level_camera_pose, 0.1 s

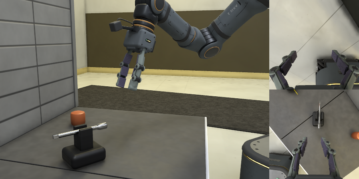R -20 119 680, -27 94 -20, -60 0 80, 46. L 329 311 234, 0 100 0, -50 0 87, 106. Camera 326, 0 20 98, 100 0 0
R495530420473594480440500580046 L582578309500600500450500587106

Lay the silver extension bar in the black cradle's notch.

done
